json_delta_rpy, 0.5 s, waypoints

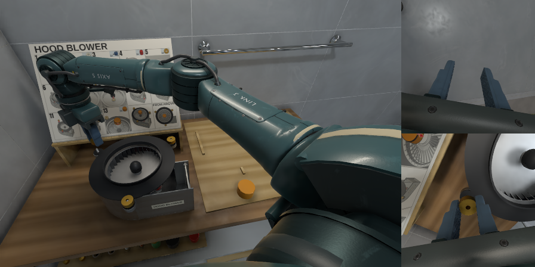R 594 -67 965, -1 1 -100, -96 -27 0, 23. L -144 375 396, -42 -10 -90, -75 59 29, 41. Base. Head -40 40. Camera 95 -54 1315, 59 -49 -64, -64 -77 0

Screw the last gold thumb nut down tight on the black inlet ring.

{"right": {"position": {"x": 0.5, "y": 3.1, "z": -7.2}, "rotation": {"roll": 0.0, "pitch": 0.1, "yaw": 0.0}, "grip": 0.12}, "left": {"position": {"x": -0.1, "y": 0.0, "z": 0.0}}, "base": {"forward": -0.2, "left": 0.1, "turn_left": 0.0}}
